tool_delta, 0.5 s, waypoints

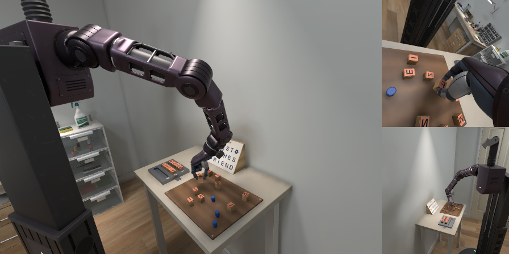R -11 430 672, 0 100 0, -99 0 17, 9, tips 12 23 105, 13 53 106, 6 37 55, -8 34 49, -18 33 45. Base. Camera 491, -4 30 95, 99 11 0

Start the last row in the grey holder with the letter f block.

R489521498500499592491t501512497i502489496m500500498r500501498l500500499 B500500500
